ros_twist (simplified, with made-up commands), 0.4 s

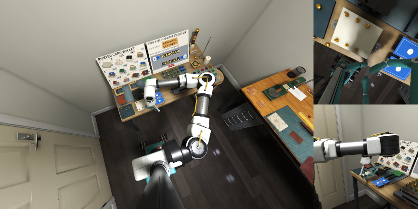R 435 -76 18, 0 0 -100, 5 -100 0, 8, tips 0 0 199, 13 8 146, -14 8 146. Camera 105 -23 968, 34 -11 -93, -30 -95 0

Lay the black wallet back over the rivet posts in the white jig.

twist: {linear: {x: 0.000, y: 0.000, z: 0.035}, angular: {x: 0.00, y: 0.00, z: 0.00}}
gripper: {position: 0.009}
thumb: {thumb_x: 0.000, thumb_y: -0.003, thumb_z: 0.000}
index: {index_x: 0.000, index_y: 0.000, index_z: 0.000}
middle: {middle_x: 0.000, middle_y: 0.000, middle_z: 0.000}
